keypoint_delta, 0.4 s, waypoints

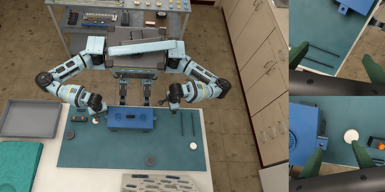R -225 1236 524, 1 100 -1, -92 1 -38, 59. L 222 1130 540, 0 100 0, -18 0 98, 110. Base. Camera 1358, 5 88 48, 100 -5 0

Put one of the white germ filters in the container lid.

R463530500505501477494500520 L500500500
